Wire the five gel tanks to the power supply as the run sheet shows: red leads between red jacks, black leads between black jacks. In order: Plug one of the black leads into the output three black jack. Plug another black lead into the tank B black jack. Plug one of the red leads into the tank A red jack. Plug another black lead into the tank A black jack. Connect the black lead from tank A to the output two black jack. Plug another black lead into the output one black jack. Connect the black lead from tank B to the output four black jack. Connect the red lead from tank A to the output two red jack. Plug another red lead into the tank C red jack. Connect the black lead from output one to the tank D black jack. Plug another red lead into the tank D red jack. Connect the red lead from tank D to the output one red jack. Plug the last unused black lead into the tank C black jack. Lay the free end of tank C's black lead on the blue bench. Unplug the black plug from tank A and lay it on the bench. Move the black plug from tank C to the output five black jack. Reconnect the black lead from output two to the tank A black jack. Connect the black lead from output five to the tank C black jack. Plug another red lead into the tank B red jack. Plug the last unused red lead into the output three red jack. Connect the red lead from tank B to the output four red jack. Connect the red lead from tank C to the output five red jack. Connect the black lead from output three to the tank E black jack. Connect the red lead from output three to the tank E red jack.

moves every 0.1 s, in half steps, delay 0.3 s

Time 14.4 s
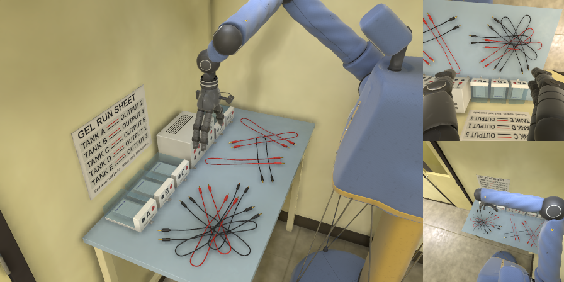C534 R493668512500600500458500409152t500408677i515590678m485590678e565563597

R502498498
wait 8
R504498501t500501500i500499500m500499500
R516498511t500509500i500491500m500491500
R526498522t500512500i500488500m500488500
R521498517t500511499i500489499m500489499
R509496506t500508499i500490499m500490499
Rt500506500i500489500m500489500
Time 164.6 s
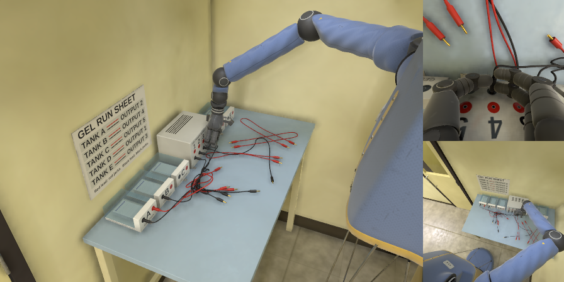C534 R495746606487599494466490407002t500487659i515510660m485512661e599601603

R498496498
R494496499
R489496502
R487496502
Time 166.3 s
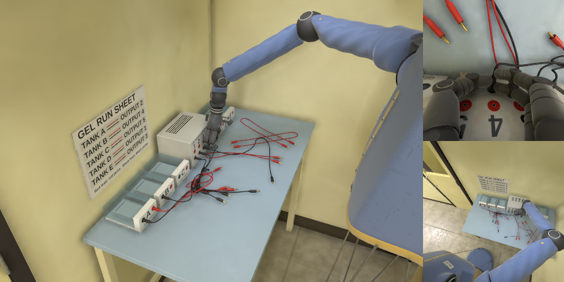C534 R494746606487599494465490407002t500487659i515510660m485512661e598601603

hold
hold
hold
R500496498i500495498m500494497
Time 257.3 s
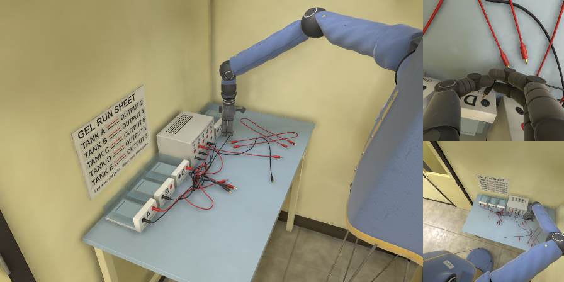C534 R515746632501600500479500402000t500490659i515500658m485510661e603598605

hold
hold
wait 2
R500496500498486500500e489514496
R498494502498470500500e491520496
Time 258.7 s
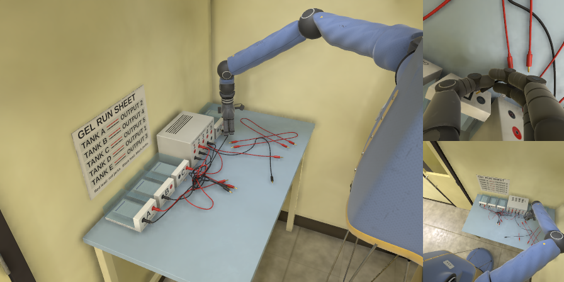C534 R515746633503600499506499400000t500490659i515500658m485510661e600599604

hold
R502494498500486500500e496514497
R502494500502470502500e504516501
R504496501502466502500
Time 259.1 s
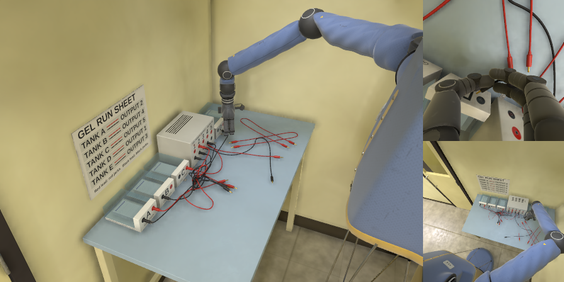C534 R515746633502600499506499400000t500490659i515501659m485510661e601599604

R504496499500466502500
R504494501500464502500
R505494503502468500500e498512500
R504494503502480500500
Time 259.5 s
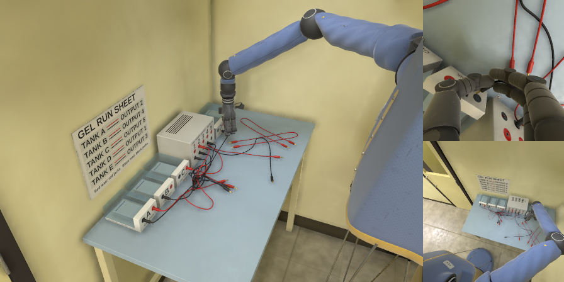C534 R515745634501600500527500404000t500490659i515501659m485510661e602599605

R504496501
hold
hold
hold
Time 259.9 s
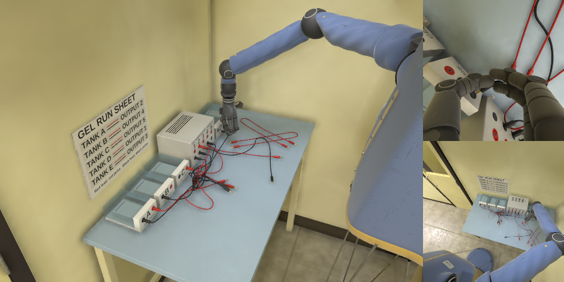C534 R515745634501600500545500411000t500490659i515501659m485510661e603599605

R509494496500522500500
R512492492500546500500
R512494490500558500500
R511494488500562500500
R508494491500562500500
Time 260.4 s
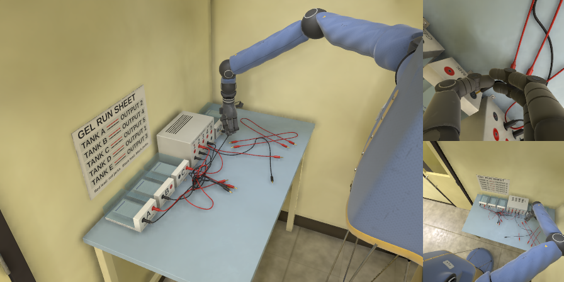C534 R516745633501600500539500408000t500490659i515501659m485510661e604599605

R508496491500564500500e508518500
R506496491500564500500
R506494491500562500500
R510494492500562500500
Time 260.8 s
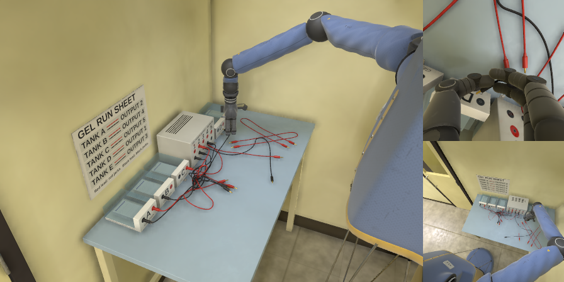C534 R518744632501600500494500400000t500490659i515501659m485510661e609603607

R509494494500562500500
R507494493500562500500
R507496493500562500500e504514499
R507494493500562500500
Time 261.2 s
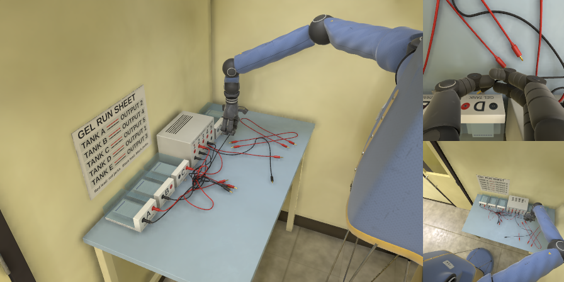C534 R519744630500600500447500415000t500490659i515501659m485510661e613606607

R507494493500562500500
R509494494500564500500i500499500
R509492496502564500500
R511494496502562500500t500504497i500499499m500495497
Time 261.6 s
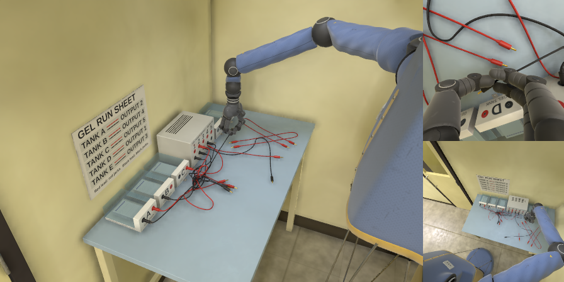C534 R520743629500600500414500449000t500490659i515501659m485510661e616609608

R513494498500562500500i500498499m500494497e508514500
R514494501500562500500t500505497e508510500
R514494503500558500500m500493496
R514494509500540500500t500506496i500497499
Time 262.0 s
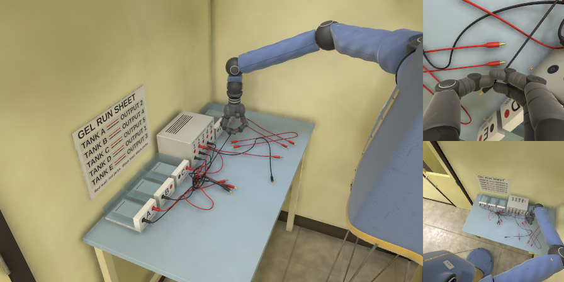C534 R522743628500600501400500496000t500490659i515501659m485510661e620613608

R514494513500520500500t500507496
R510494510500508500500
Rt500508495i500497498m500492496
hold
